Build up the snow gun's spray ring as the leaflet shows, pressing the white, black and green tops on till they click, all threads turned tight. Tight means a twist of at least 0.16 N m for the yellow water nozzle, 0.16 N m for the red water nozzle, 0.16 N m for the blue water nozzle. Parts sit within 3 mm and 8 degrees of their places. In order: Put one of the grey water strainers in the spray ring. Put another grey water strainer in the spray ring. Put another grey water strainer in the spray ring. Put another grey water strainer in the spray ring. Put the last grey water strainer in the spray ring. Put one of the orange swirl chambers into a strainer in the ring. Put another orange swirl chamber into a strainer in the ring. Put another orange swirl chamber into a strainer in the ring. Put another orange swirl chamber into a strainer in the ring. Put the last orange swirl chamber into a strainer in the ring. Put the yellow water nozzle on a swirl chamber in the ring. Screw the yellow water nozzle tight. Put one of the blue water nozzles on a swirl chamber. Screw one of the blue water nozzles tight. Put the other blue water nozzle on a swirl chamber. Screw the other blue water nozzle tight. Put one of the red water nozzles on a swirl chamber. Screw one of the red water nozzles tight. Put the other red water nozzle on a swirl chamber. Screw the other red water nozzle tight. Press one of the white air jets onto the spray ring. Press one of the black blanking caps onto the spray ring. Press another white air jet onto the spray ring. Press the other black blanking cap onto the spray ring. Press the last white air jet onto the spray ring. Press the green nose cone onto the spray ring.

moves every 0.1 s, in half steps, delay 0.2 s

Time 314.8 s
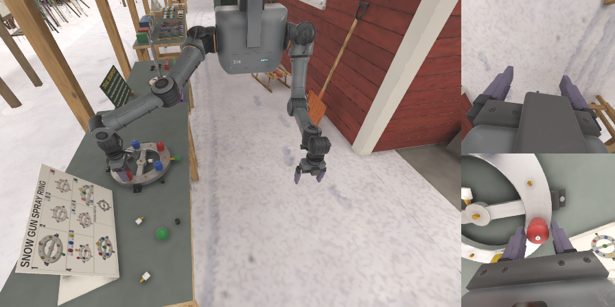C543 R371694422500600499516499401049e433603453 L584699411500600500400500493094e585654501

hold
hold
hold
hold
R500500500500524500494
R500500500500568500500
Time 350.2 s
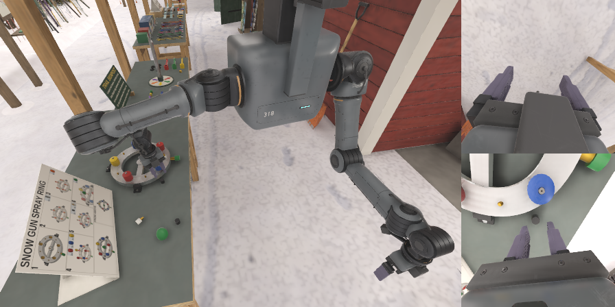C543 R411692423504600502578496563035e411581360 L627698313500600500404500473094e610654402

hold
hold
hold
hold
R498514499498500501500
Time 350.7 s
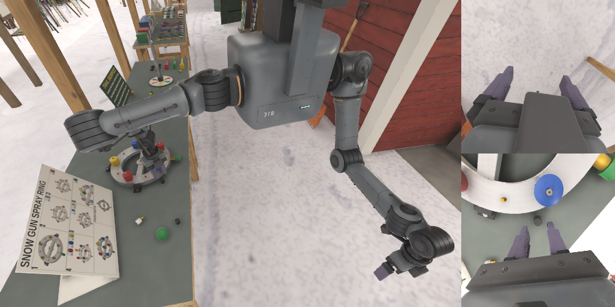C543 R410694422500600501573500569035e410581362 L627698313500600500404500473094e610654402

R496528499
R496530499
R499528498e488494522
R502528499e486492529
R500528500e486494531
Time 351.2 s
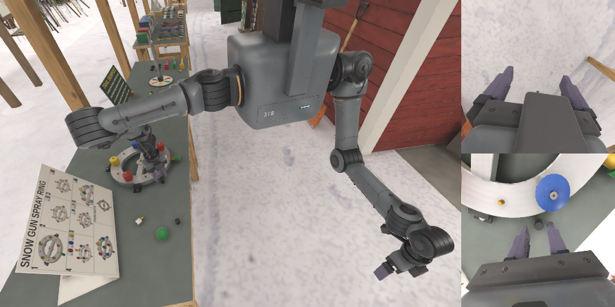C543 R410699422500600500573500569035e408581366 L627698313500600500404500473094e610654402

R498524501e489496526
R500520500
hold
hold
hold
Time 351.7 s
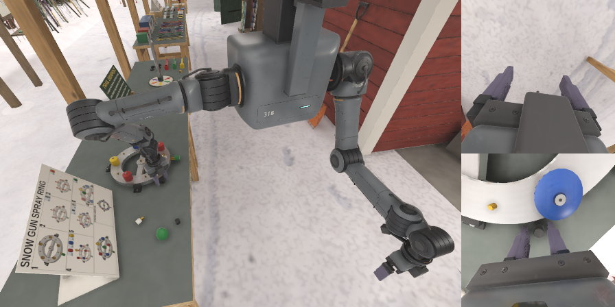C543 R410706422500600500573500569035e405580373 L627698313500600500404500473094e610654402

hold
R500500500500500500464
hold
hold
hold
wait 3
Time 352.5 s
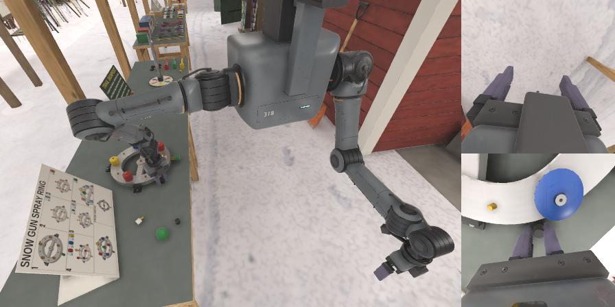C543 R410706422500600500573500569019e405580373 L627698313500600500404500473094e610654402

hold
R500488500
R500468500
R500446500
R502424499
R482430501
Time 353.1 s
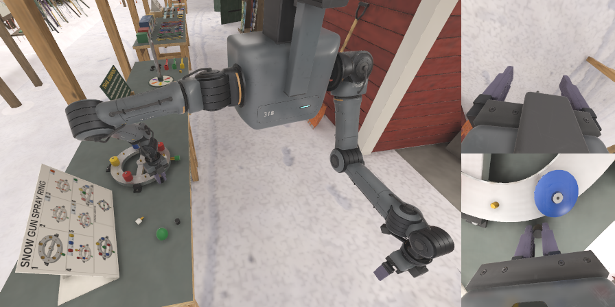C543 R410702422500600500573500569019e406579370 L627699313500600500404500473094e610654402

R446460507
R424488512
R422506512
R438518510
R462528507
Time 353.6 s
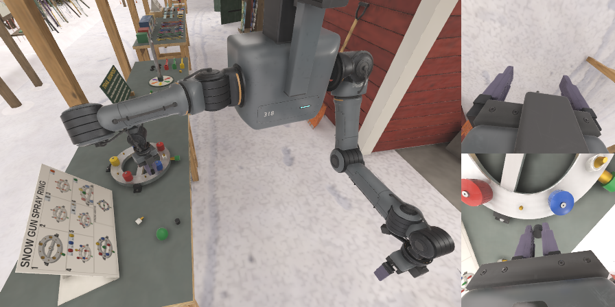C543 R400689423500600500573500569019e409577364 L627699313500600500404500473094e610654402

R482524501
hold
R499502498
hold
hold
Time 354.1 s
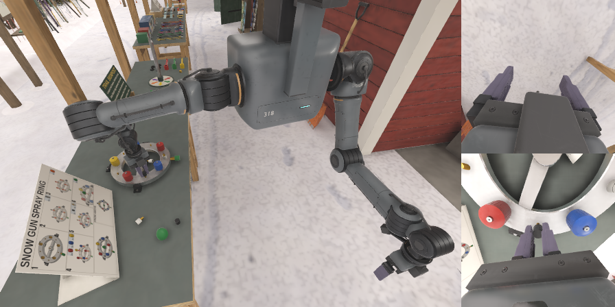C543 R390694425500600500573500569019e406578369 L627698313500600500404500473094e610654402

R499502502
R499506502
R499512502
R500516500
R500518500
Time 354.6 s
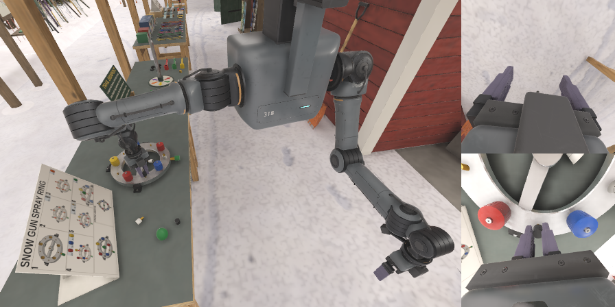C543 R390695425500600500573500569019e406578370 L627699313500600500404500473094e610654402

R500518500
R500518500
R500520500
R500526500
R500528500
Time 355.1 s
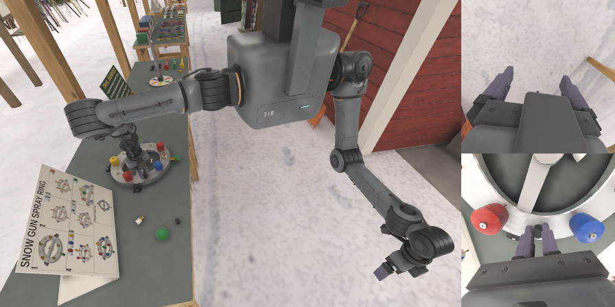C543 R390698425500600500573500569019e405579372 L627698313500600500404500473094e610654402

R502528499
hold
hold
hold
R502512499
R502502499
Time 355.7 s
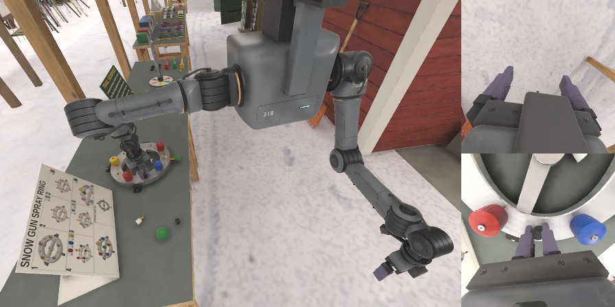C543 R390699425500600500573500569019e405579373 L627699313500600500404500473094e610654402

R502498499
R502496499
hold
hold
R502496499500500500517
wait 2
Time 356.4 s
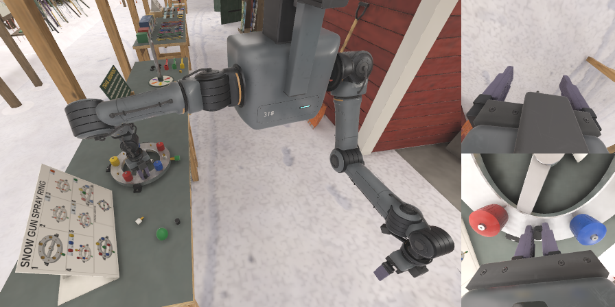C543 R390699425500600500573500569019e405579373 L627698313500600500404500473094e610654402

hold
hold
hold
R500486500
R499462498
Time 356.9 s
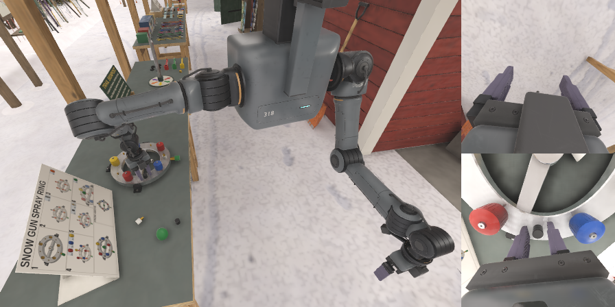C543 R390699425500600500573500569036e405579372 L627698313500600500404500473094e610654402

R502452479497512503500
R510458447488532508500
R516474425482546509500
R514488421478552509500
R512498421475554507500
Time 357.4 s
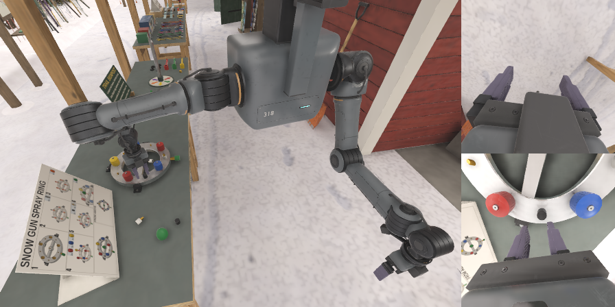C543 R392689418495600495583507556036e408577365 L627699313500600500404500473094e610654402

R512500421473554508500
R514502421473554506500
R514502421471554502500
R512502421469552501500
R512502421466550499500
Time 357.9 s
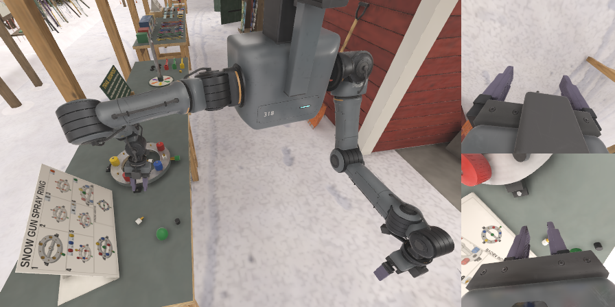C543 R396688395481595476598520504036e412572358 L627698313500600500404500473094e610654402

R512504428465550496500
R511506436465550494500
R508512450467544493500
R506520463469538494500
R504518478478526496500
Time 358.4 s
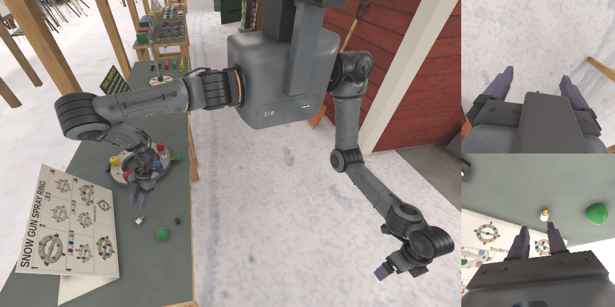C543 R399689376469586459588510453036e411569360 L627698313500600500404500473094e610654402

R502508491489512497500
hold
hold
hold
hold
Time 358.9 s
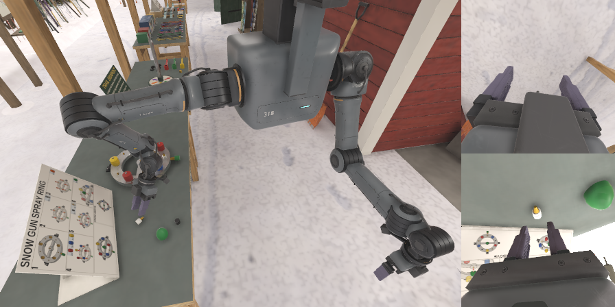C543 R399692372464581453579500438036e407573367 L627698313500600500404500473094e610654402

R493514490500502500500
R486528479500504500500
R489532484500504500500
R497532497
R501532502
R500530500
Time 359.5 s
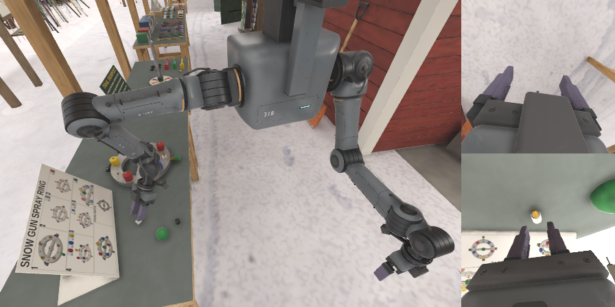C543 R397698369463581454577500437036e406574369 L627698313500600500404500473094e610654402

R499526498
R500520500
hold
hold
R500500500
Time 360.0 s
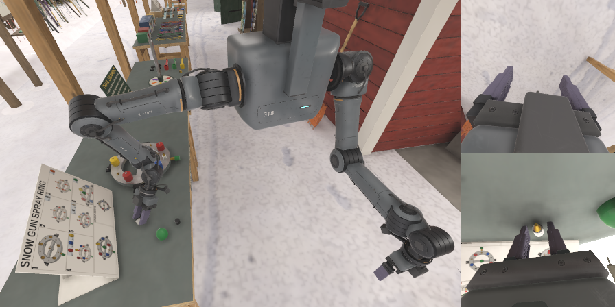C543 R398705369463581454577500437036e404579375 L627698313500600500404500473094e610654402

hold
hold
hold
R500500500500500500464
hold
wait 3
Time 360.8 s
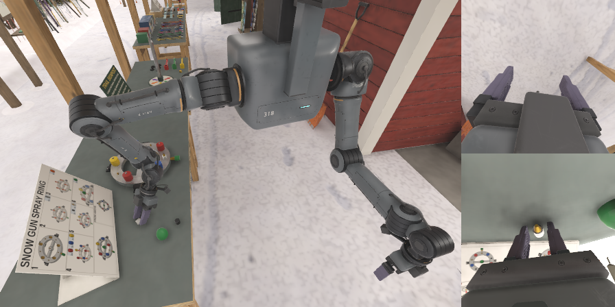C543 R398705369463581454577500437033e404579375 L627698313500600500404500473094e610654402

hold
R500486500
R500460500
R498434501
R493412504502500501500
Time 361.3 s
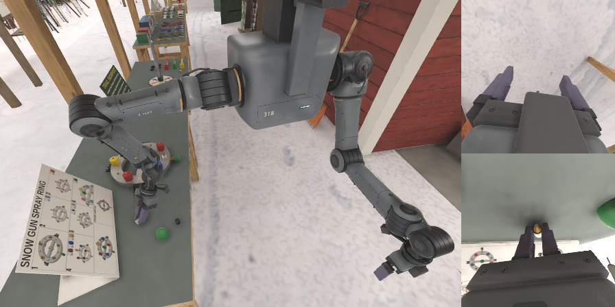C543 R398703369463581454577500437018e405576372 L627699314500600500404500473094e610654402

R478424525513496500500
R455460559532490501500
R441486582546486501500
R438496587554484499500
R439498584559482495500
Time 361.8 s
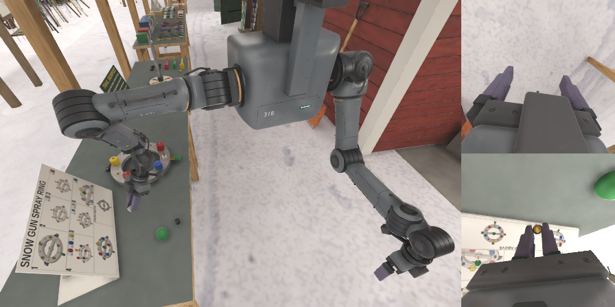C543 R393687375464586463580507440018e413566357 L627698313500600500404500473094e610654402

R441496584560480493500e533510457
R442494586560480491500
R444494585559480489500
R443494583559480487500
R441492584558480485500
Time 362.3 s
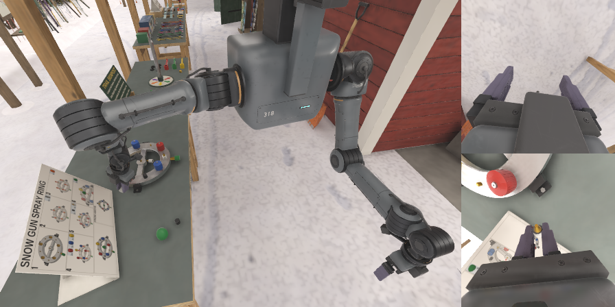C543 R376685399471596506590529466018e421567347 L627698313500600500404500473094e610654402

R441490584557482481500
R443490583558482479500
R450502573557482475500
R463524559555484474500
R475534534546488478500e501588516
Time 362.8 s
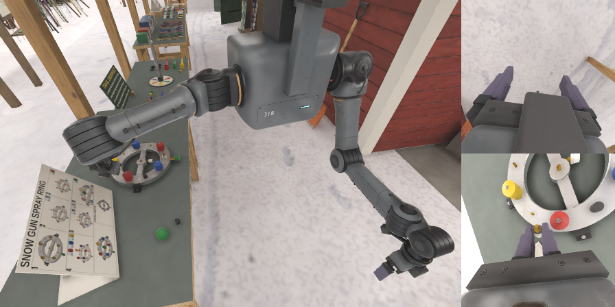C543 R360683422480583552597523499018e420578348 L627698313500600500404500473094e610654402

R488532516531492485500e525600499
R499532504521494488500e536602496
R504526505516496491500e528578504
R504514505e512536505
Re501506502
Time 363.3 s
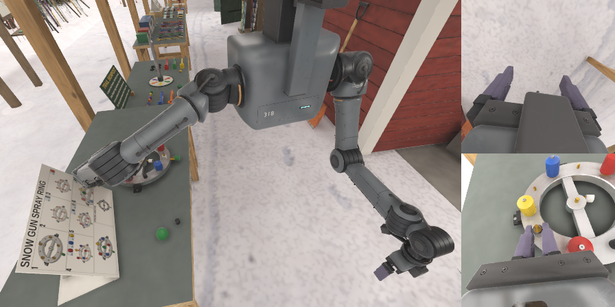C543 R354691430487560579599501515018e423606351 L627698313500600500404500473094e610654402

hold
R500498500
hold
R500504500
R499508498e501512504
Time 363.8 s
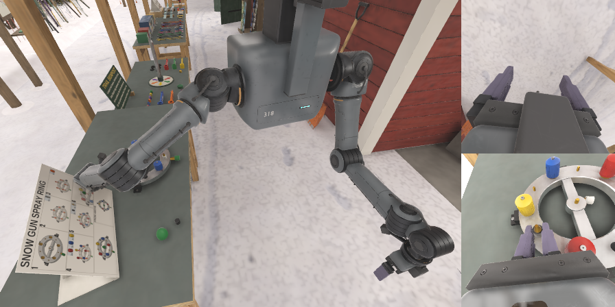C543 R354692431488559580599500515018e424607351 L627698313500600500404500473094e610654402

R499512498e504522507
R500516500e505526509
R500518500e505524509
R500518500e505526511
R500518500e506528513
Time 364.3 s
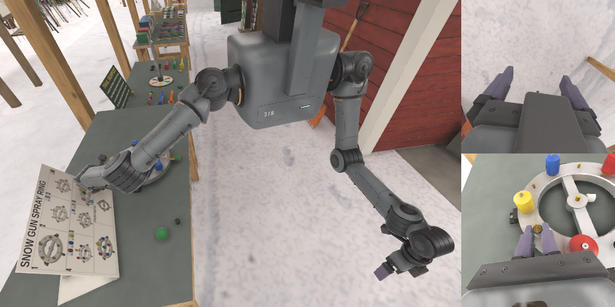C543 R354695431488559580599500515018e425611353 L627698313500600500404500473094e610654402

R501518498e503524512
R501522498e503520510
R500522500e499514511
R501522498496498499500e498510509
hold
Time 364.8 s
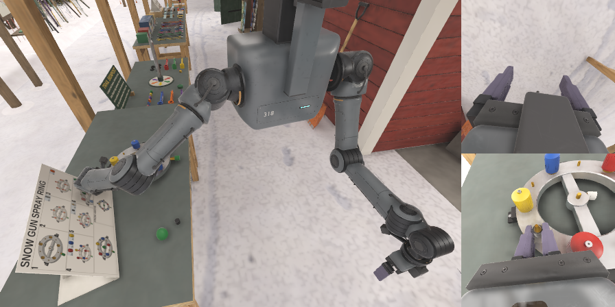C543 R354697431488557581599500514018e426617355 L627699313500600500404500473094e610654402

hold
hold
R500512500
R499502498
R500498500
R500496500
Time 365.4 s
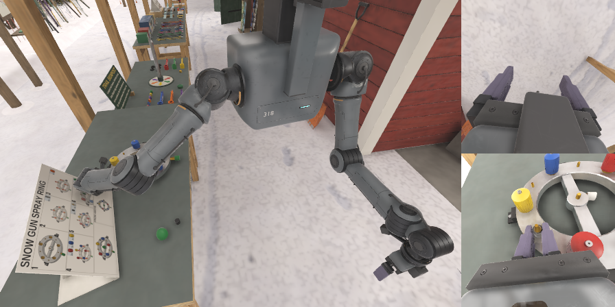C543 R354697431488557581599500514018e426617355 L627699313500600500404500473094e610654402

hold
hold
R500496500500500500517
hold
hold
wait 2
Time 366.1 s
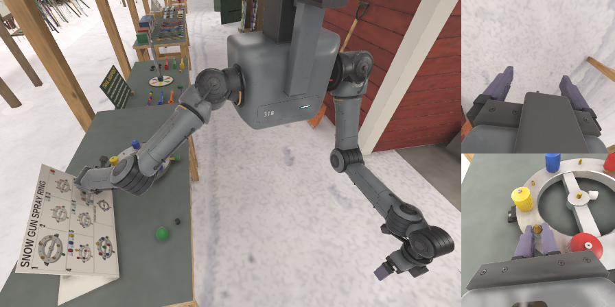C543 R354697431488559580599500515018e427616355 L627698313500600500404500473094e610654402

hold
R500496500
R499474498
R503450497
R517432487497500497500
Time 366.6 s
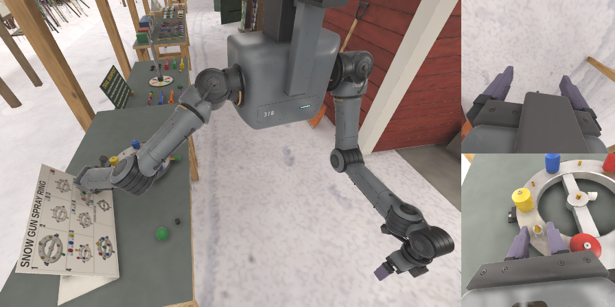C543 R354696431488559580599500515035e427616354 L627698313500600500404500473094e610654402

R534430475494498495500
R560458455486494489500
R583490440481490485500
R591506434478486481500e567484443
R592510431475486480500e566480449
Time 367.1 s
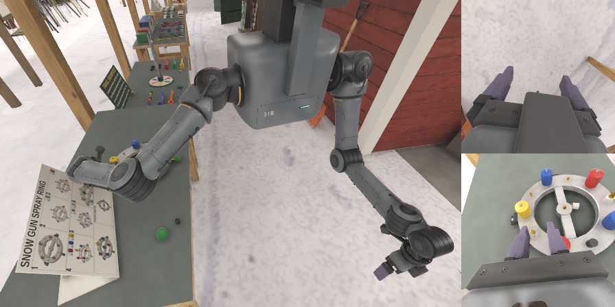C543 R362681425488564576598497518035e434608342 L627699313500600500404500473094e610654402

R591508432474486481500
R591508432472484483500
R591510432472482483500
R592510431474482483500
R591506432473482485500
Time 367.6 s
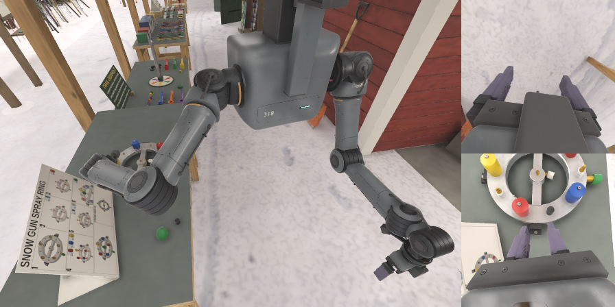C543 R387682406491582557593487534035e452601328 L627698313500600500404500473094e610654402

R590506430473480487500
R590506430473480487500
R592508429471480488500
R591506432472480489500
R591508432472480491500
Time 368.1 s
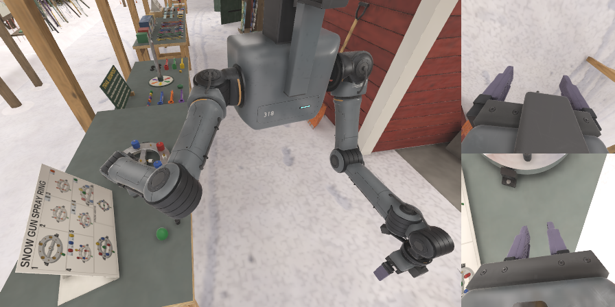C543 R415684385495595530581487556035e471588320 L627698313500600500404500473094e610654402

R583516436472480491500
R571528444475480493500e534500501
R544538466480486495500
R521542486487492498500
R505526494
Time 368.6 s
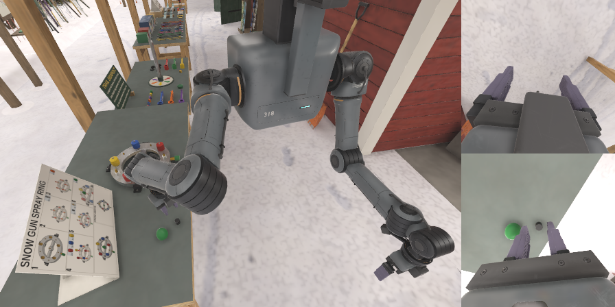C543 R437689368499600504568497573035e482585319 L627698313500600500404500473094e610654402

hold
hold
hold
hold
hold
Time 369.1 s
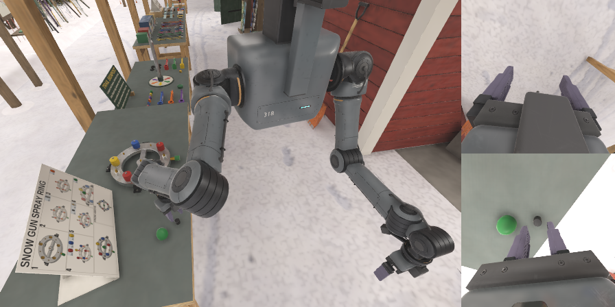C543 R439694367500600500567500575035e481588319 L627698313500600500404500473094e610654402

R499514498
R499530496500498500500
R499544498
R500550500
R500540500
R500524500
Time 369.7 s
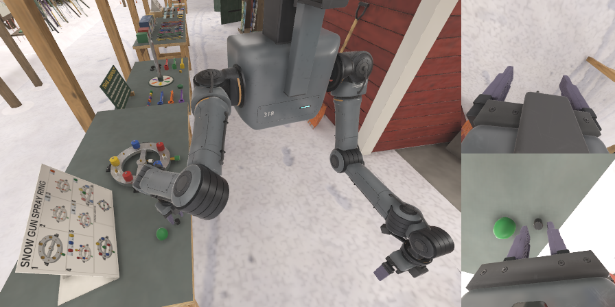C543 R439700367500600500566500575035e482592319 L627698313500600500404500473094e610654402

hold
R500502500
hold
hold
R500500500500500500464
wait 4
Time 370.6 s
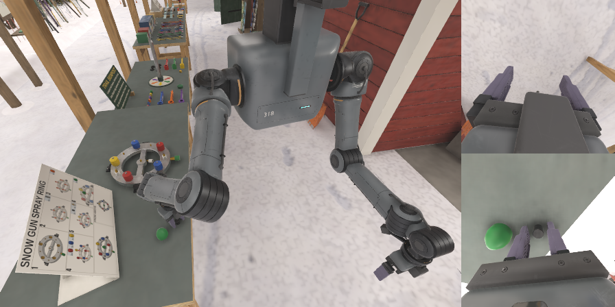C543 R438706367500600500566500575035e482596320 L627698313500600500404500473094e610654402

hold
hold
hold
R499486502
R493462506
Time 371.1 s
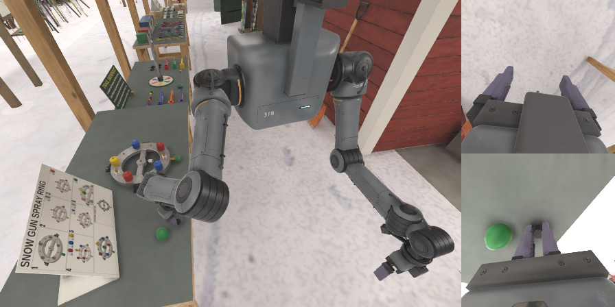C543 R438706367500600500566500575019e482596320 L627698313500600500404500473094e610654402

R480446523
R459444545
R442450565
R433462576
R430474581e369498543
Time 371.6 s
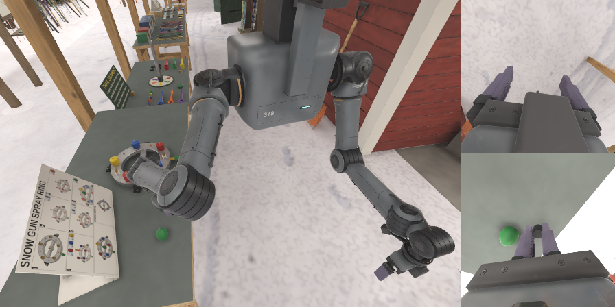C543 R432694374500600500566500575019e474592320 L627698313500600500404500473094e610654402

R428482581e365482552
R426486582e367468566
R428490581
R428492581e402488577
R428494583e406480586
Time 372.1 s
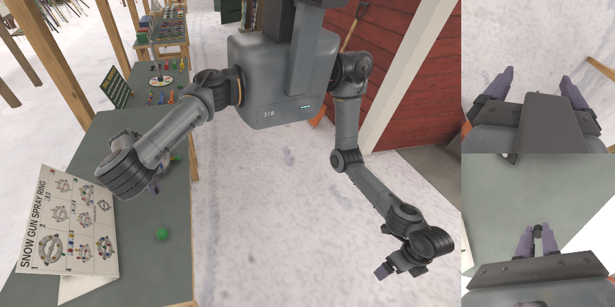C543 R410688398500600500566500575019e433588336 L627699313500600500404500473094e610654402

R427496584
R426498582
R428500581
R428500581
R428500581
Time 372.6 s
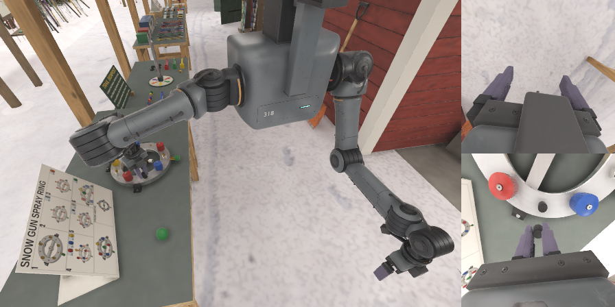C543 R392687419500600500566500575019e415585355 L627699313500600500404500473094e610654402

R426500582
R426502582
R428504581
R428506581e482494616
R428508583e489506620
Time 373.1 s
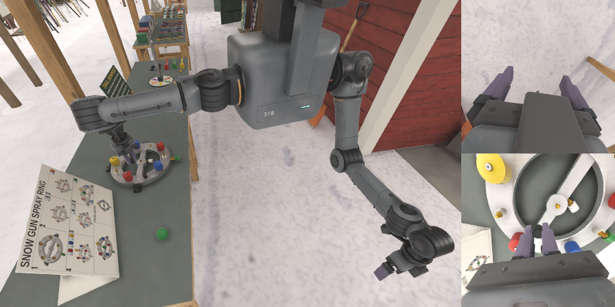C543 R371688442500600500566500575019e402581382 L627698313500600500404500473094e610654402

R431512578e498516621
R434514573
R446518559
R464524540
R478522519
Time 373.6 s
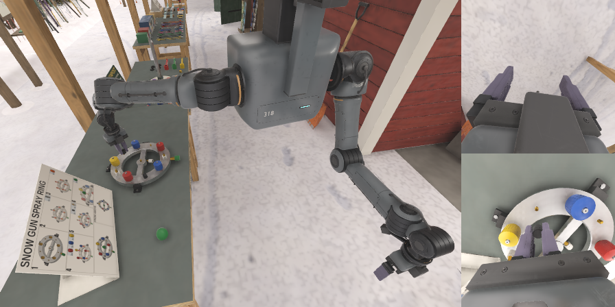C543 R353691463500600501566499575019e400583416 L627699313500600500404500473094e610654402

R489510505
R496500499500500500500
hold
hold
R500502500
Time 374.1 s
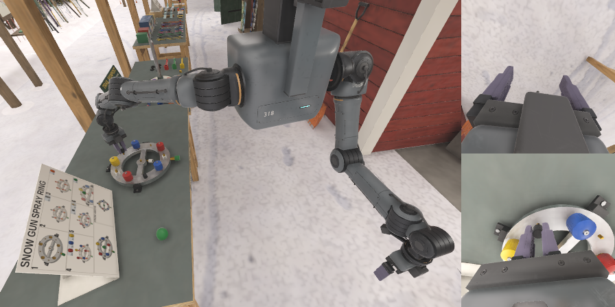C543 R349694467500600500566500575019e404589428 L627698313500600500404500473094e610654402

R498506499
R500512500
R500516500
R499518498
R499520498
R500520500
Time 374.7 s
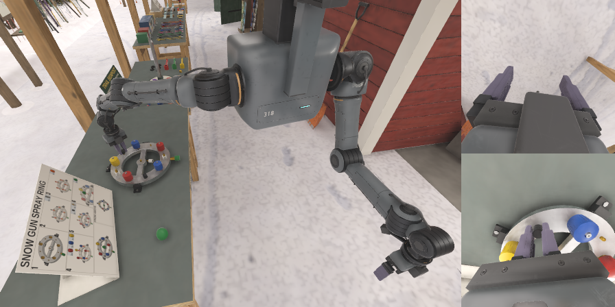C543 R349697467500600500566500575019e405591430 L627698313500600500404500473094e610654402

R500520500
R499524498
R499528498
hold
R501526498
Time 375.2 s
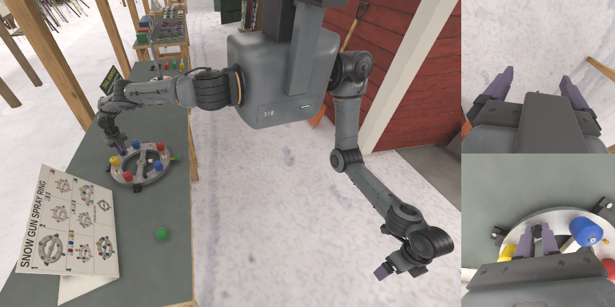C543 R349699467501600500566499575019e406593431 L627699313500600500404500473094e610654402

hold
hold
R501512498
R501502498
R501498498
R501496498
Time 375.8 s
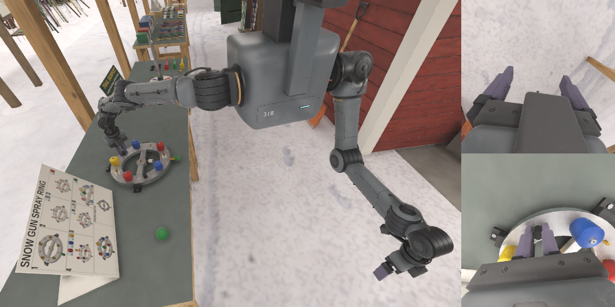C543 R348699468500600500566499575019e406593431 L627699313500600500404500473094e610654402

hold
hold
R501496498498500501517
hold
hold
hold
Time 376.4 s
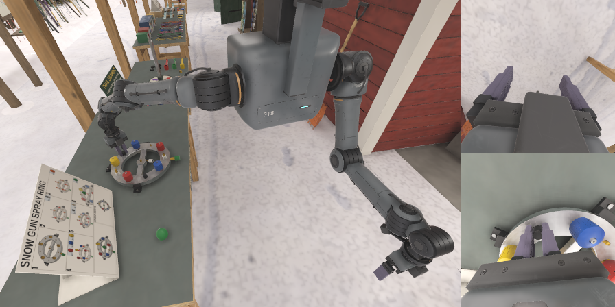C543 R348699468500600500566500575019e405593431 L627698313500600500404500473094e610654402

hold
R500498500
R501496502
R500478500
R506460498500498500500
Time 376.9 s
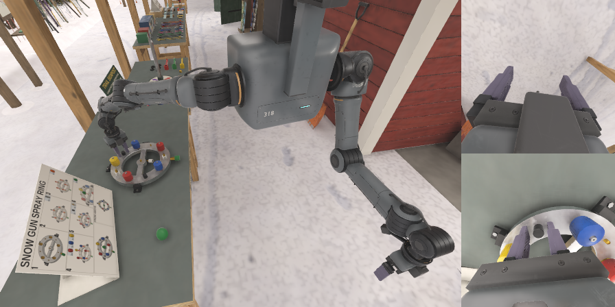C543 R349698467500600500566500575036e405592431 L627698313500600500404500473094e610654402

R531458491500490500500
R564466483500480500500
R586480479500472500500
R594494479499468498500
R598502480499466498500
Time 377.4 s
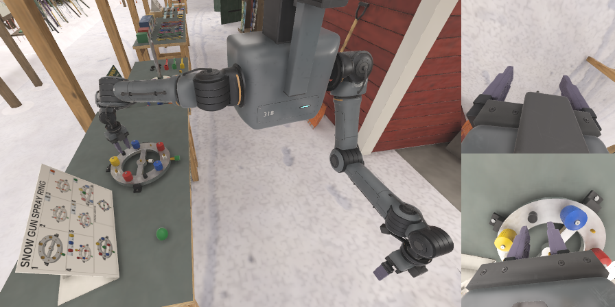C543 R356690465499600500560500580036e401584418 L627699314500600500404500473094e610654402

R596506478499466498500
R588510479499466498500
R576514482502468499500
R555520488502472499500
R533522490499478498500
